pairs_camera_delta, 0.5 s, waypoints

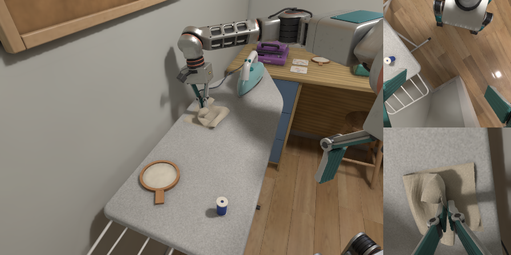R 50 -78 946, 19 83 53, -88 -10 47, 4. L 215 117 277, 4 80 60, 35 55 -75, 144. Camera 1422, -4 -80 -60

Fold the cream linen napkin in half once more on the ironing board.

R: position x=-21 y=-7 z=+8 rotation rx=+3.2 ry=-7.2 rz=+2.3 grip=+42 | L: position x=+0 y=+0 z=+0
